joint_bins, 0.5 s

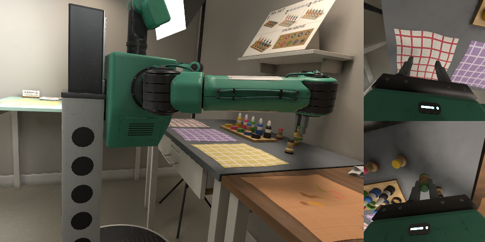R joints 94 32 -84 75 91 -99 48, 703 -209 883, 0 0 -100, -9 -100 0, 21. L joints 101 69 -85 113 100 -103 39, 500 375 920, 0 0 -100, -10 -99 0, 59. Torso joints 450. Base. Camera -150 -858 1040, 42 89 -17, 91 -42 8

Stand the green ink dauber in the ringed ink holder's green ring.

126 124 134 174 133 125 179 43 128 128 128 128 128 128 128 137 128 128 128 128
